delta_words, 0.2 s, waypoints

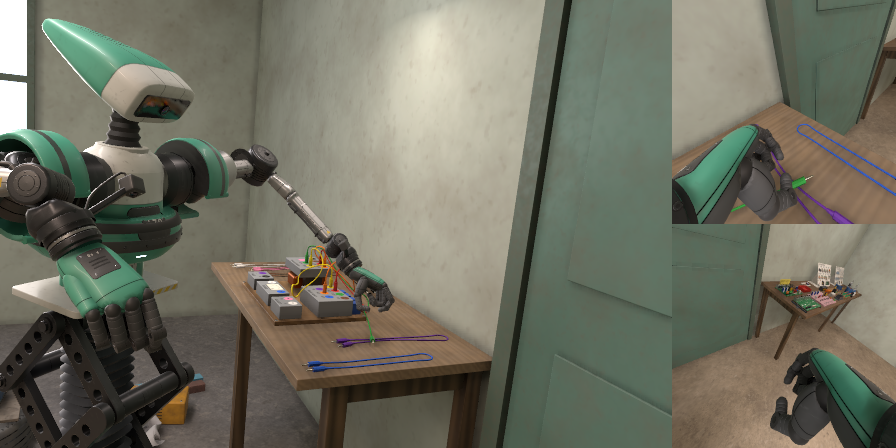R -214 276 626, 18 96 23, 77 1 -64, 10, tips 17 29 106, 18 65 108, 7 44 74, -10 40 66, -21 39 59. L 148 468 1415, 7 88 -46, -100 7 -1, 10, tips 17 -30 106, 17 -65 107, 6 -43 74, -10 -41 66, -22 -39 60. Base. Camera 545, 2 16 99, 100 -9 0

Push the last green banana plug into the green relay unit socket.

R right 0 tipaway 0t500500500i500501500m500500499r500500500l500500500 L right 4 down 36 near 6 tipnear 2 tipleft 4 open 1t500501500i500500500m500500500r500500500l500500500 B500500500
